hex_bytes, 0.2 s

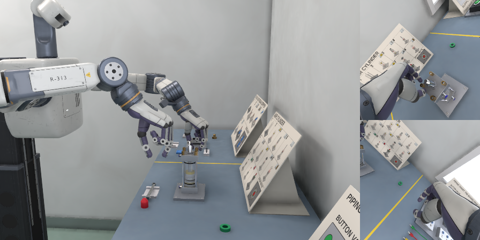R -60 244 784, 0 100 0, 100 0 9, 12, tips 15 28 124, 16 66 126, 7 44 74, -10 40 66, -22 39 60. L 57 343 1166, 0 100 -1, -89 0 46, 8, tips 15 -30 124, 16 -64 125, 6 -43 74, -10 -40 64, -21 -38 58. Base. Camera 517, 0 20 98, 100 1 0

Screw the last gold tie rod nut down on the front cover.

800800800800800800DFF8008008008008008008008008008008008008008008007F77FD7FD807807386EA78008008008008008008008008008018038107FE7FD810800800800
